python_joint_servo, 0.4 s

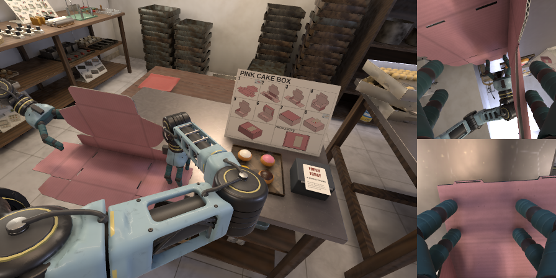R joints 73 53 -87 99 -102 81 46, 476 -236 867, 0 0 -100, -100 -1 0, 60, tips 19 -38 131, 19 38 131, -19 39 131, -19 -38 131. L joints 35 64 -43 108 -63 61 8, 445 142 970, 5 -82 -56, 96 -11 25, 90, tips 19 53 131, 19 -53 131, -19 -53 131, -19 53 131. Torso joints 705. Base. Camera 44 -416 1447, 74 15 -66, 26 -96 8
right.servo_j([1.277, 0.922, -1.520, 1.729, -1.777, 1.416, 0.805])
right.gripper.move(0.060)
right.move_thumb(0.019, -0.038, 0.131)
right.move_index(0.019, 0.038, 0.131)
right.move_middle(-0.019, 0.039, 0.131)
right.move_ring(-0.019, -0.038, 0.131)
left.servo_j([0.619, 1.114, -0.751, 1.888, -1.107, 1.062, 0.139])
left.gripper.move(0.090)
left.move_thumb(0.019, 0.053, 0.131)
left.move_index(0.019, -0.053, 0.131)
left.move_middle(-0.019, -0.053, 0.131)
left.move_ring(-0.019, 0.053, 0.131)
torso.move(0.705)
base.move(0.000, 0.000, 0.000)

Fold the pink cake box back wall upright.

right.servo_j([1.266, 0.918, -1.526, 1.721, -1.783, 1.403, 0.805])
right.gripper.move(0.057)
right.move_thumb(0.019, -0.038, 0.132)
right.move_index(0.019, 0.035, 0.132)
right.move_middle(-0.019, 0.040, 0.131)
right.move_ring(-0.019, -0.038, 0.132)
left.servo_j([0.659, 1.110, -0.790, 1.924, -1.260, 1.110, 0.048])
